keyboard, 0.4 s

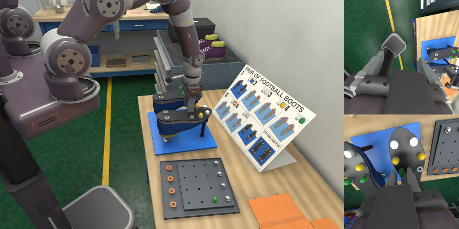R 88 546 753, 1 100 1, 20 0 -98, 29. L -284 332 983, 0 100 0, 99 0 -16, 94. Base. Camera 724, 2 62 79, 100 -3 0

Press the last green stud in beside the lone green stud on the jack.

R> d1 r6
